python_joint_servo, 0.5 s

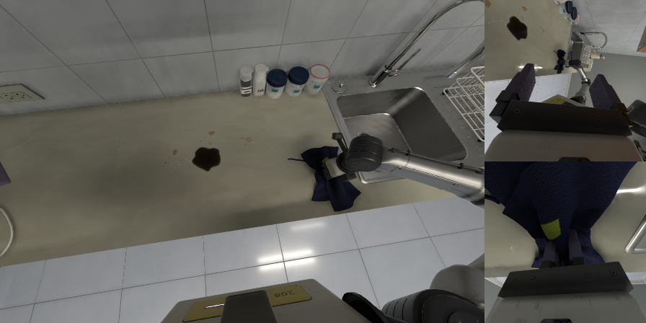R joints 63 78 -84 132 71 -78 50, 344 -350 869, 1 0 -100, 10 -99 0, 14. L joints 65 92 -21 136 127 -58 70, 323 277 1276, 49 -71 -50, 2 -57 82, 94. Torso joints 309. Base. Camera 216 -8 1432, 36 -5 -93, -14 -99 0
right.servo_j([1.091, 1.357, -1.474, 2.297, 1.240, -1.359, 0.867])
right.gripper.move(0.014)
left.servo_j([1.137, 1.602, -0.372, 2.373, 2.211, -1.020, 1.225])
left.gripper.move(0.094)
torso.move(0.309)
base.move(0.000, 0.000, 0.000)

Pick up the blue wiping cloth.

right.servo_j([1.129, 1.321, -1.442, 2.316, 1.284, -1.423, 0.905])
right.gripper.move(0.008)
left.servo_j([1.137, 1.598, -0.371, 2.371, 2.209, -1.024, 1.226])
